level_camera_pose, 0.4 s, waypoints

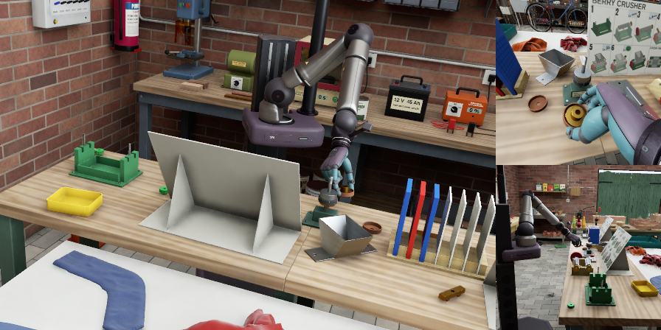R 361 657 1522, 34 87 -36, -72 0 -69, 33, tips 15 13 124, 15 78 125, 6 45 62, -10 43 56, -22 41 51. Base. Camera 733, 3 37 93, 100 -9 0
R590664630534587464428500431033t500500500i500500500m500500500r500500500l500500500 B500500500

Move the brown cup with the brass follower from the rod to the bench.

R599677630537587466432501427018t501512499i501488499r500501500
